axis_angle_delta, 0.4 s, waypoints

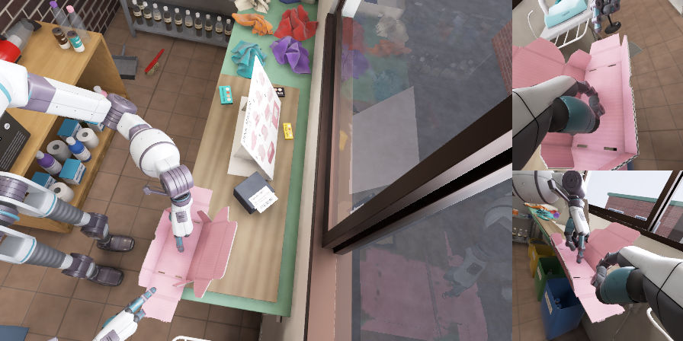R 469 -223 887, 10 40 -91, 67 65 36, 0, tips 44 96 117, 40 136 150, 8 50 80. L 536 75 859, -7 16 -99, -39 90 17, 0, tips 44 -96 117, 40 -142 147, 7 -50 80. Base. Camera 734 -185 1949, 3 44 -90, 98 14 11

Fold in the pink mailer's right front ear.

right position: -8.2 2.5 -3.0; rotation: 0.11 -0.56 -0.82 12.2; thumb: 0.0 0.0 0.0; index: 0.0 0.1 0.0; middle: 0.0 0.0 0.0
left position: 0.0 0.1 -0.5; rotation: 0.95 0.32 0.01 2.0; thumb: 0.0 0.1 0.0; index: 0.0 0.6 0.3; middle: 0.0 0.0 0.0
base: 0.0 0.0 0.0
